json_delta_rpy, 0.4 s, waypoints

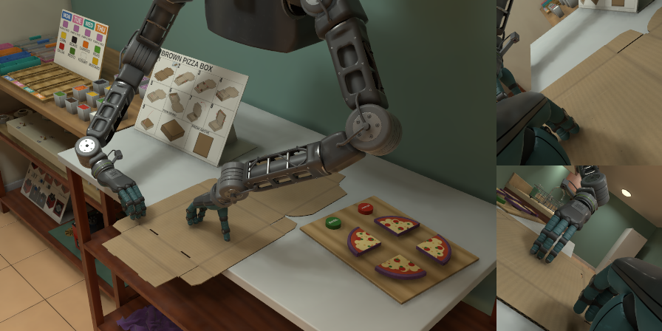R 370 -123 870, 1 46 -89, 2 89 46, 52, tips 15 13 124, 21 80 125, 4 80 125, -12 81 122. L 272 87 875, 0 -2 -100, 2 100 -2, 96, tips 15 11 123, 21 -104 125, 5 -103 124, -12 -105 122. Base. Camera 1133 1084 1793, -62 -62 -49, -71 71 0

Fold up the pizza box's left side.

{"right": {"position": {"x": 0.5, "y": 30.0, "z": 14.5}, "rotation": {"roll": -8.4, "pitch": 0.1, "yaw": 0.0}, "grip": 0.45, "thumb": {"thumb_x": 0.2, "thumb_y": -0.1, "thumb_z": 0.0}, "index": {"index_x": 0.0, "index_y": -0.7, "index_z": -0.6}, "middle": {"middle_x": 0.0, "middle_y": -0.5, "middle_z": -0.5}, "ring": {"ring_x": 0.0, "ring_y": -0.8, "ring_z": 0.0}}, "left": {"position": {"x": -0.4, "y": 2.1, "z": -5.9}, "rotation": {"roll": 0.2, "pitch": 0.6, "yaw": 0.2}, "thumb": {"thumb_x": 0.0, "thumb_y": -0.2, "thumb_z": 0.2}, "index": {"index_x": -0.1, "index_y": -0.3, "index_z": 0.4}, "middle": {"middle_x": -1.1, "middle_y": -1.2, "middle_z": 0.9}, "ring": {"ring_x": 0.0, "ring_y": -0.2, "ring_z": 0.0}}, "base": {"forward": 0.8, "left": -0.2, "turn_left": 0.0}}
